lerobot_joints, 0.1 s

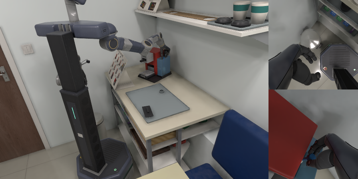R joints 24 72 -57 30 40 -59 25, 726 -342 195, -8 4 -100, 93 -35 -9, 16, tips 14 26 127, 23 57 125, 6 58 124, -9 40 59, -21 40 53. L joints 6 -18 19 115 12 -102 13, 221 244 69, -51 -44 -74, -64 -38 67, 34, tips 15 -22 124, 24 -71 125, 7 -71 125, -10 -40 66, -22 -39 59. Torso joints 693. Base. Camera -915 -952 827, 75 45 -48, 46 -88 -9
{"right_j1.pos": 24.1, "right_j2.pos": 71.5, "right_j3.pos": -57.0, "right_j4.pos": 29.6, "right_j5.pos": 40.1, "right_j6.pos": -59.2, "right_j7.pos": 24.8, "right_grip.pos": 17, "right_thumb_x.pos": 14.1, "right_thumb_y.pos": 26.5, "right_thumb_z.pos": 127.4, "right_index_x.pos": 23.5, "right_index_y.pos": 56.7, "right_index_z.pos": 125.0, "right_middle_x.pos": 5.6, "right_middle_y.pos": 57.9, "right_middle_z.pos": 124.1, "right_ring_x.pos": -9.5, "right_ring_y.pos": 40.0, "right_ring_z.pos": 58.6, "right_little_x.pos": -21.2, "right_little_y.pos": 39.9, "right_little_z.pos": 53.2, "left_j1.pos": 5.5, "left_j2.pos": -17.7, "left_j3.pos": 18.8, "left_j4.pos": 115.2, "left_j5.pos": 11.9, "left_j6.pos": -102.3, "left_j7.pos": 13.5, "left_grip.pos": 35, "left_thumb_x.pos": 15.1, "left_thumb_y.pos": -22.2, "left_thumb_z.pos": 124.4, "left_index_x.pos": 23.9, "left_index_y.pos": -71.4, "left_index_z.pos": 125.0, "left_middle_x.pos": 6.5, "left_middle_y.pos": -71.0, "left_middle_z.pos": 125.2, "left_ring_x.pos": -10.2, "left_ring_y.pos": -40.2, "left_ring_z.pos": 65.8, "left_little_x.pos": -21.5, "left_little_y.pos": -39.1, "left_little_z.pos": 59.3, "t1.pos": 692.7, "forward.pos": 0.0, "left.pos": 0.0, "turn_left.pos": 0.0}

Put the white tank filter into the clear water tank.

{"right_j1.pos": 24.0, "right_j2.pos": 71.1, "right_j3.pos": -56.9, "right_j4.pos": 29.3, "right_j5.pos": 39.9, "right_j6.pos": -58.6, "right_j7.pos": 24.8, "right_grip.pos": 1, "right_thumb_x.pos": 15.3, "right_thumb_y.pos": 42.6, "right_thumb_z.pos": 124.2, "right_index_x.pos": 21.8, "right_index_y.pos": 48.3, "right_index_z.pos": 121.8, "right_middle_x.pos": 5.3, "right_middle_y.pos": 50.3, "right_middle_z.pos": 121.1, "right_ring_x.pos": -9.6, "right_ring_y.pos": 40.2, "right_ring_z.pos": 58.4, "right_little_x.pos": -20.9, "right_little_y.pos": 39.9, "right_little_z.pos": 53.1, "left_j1.pos": 5.5, "left_j2.pos": -17.7, "left_j3.pos": 18.8, "left_j4.pos": 115.2, "left_j5.pos": 11.9, "left_j6.pos": -102.3, "left_j7.pos": 13.5, "left_grip.pos": 35, "left_thumb_x.pos": 15.2, "left_thumb_y.pos": -21.8, "left_thumb_z.pos": 124.6, "left_index_x.pos": 23.9, "left_index_y.pos": -71.5, "left_index_z.pos": 125.0, "left_middle_x.pos": 6.5, "left_middle_y.pos": -70.8, "left_middle_z.pos": 125.1, "left_ring_x.pos": -10.3, "left_ring_y.pos": -40.2, "left_ring_z.pos": 65.2, "left_little_x.pos": -20.9, "left_little_y.pos": -38.8, "left_little_z.pos": 59.4, "t1.pos": 692.7, "forward.pos": -0.1, "left.pos": 0.0, "turn_left.pos": 0.0}
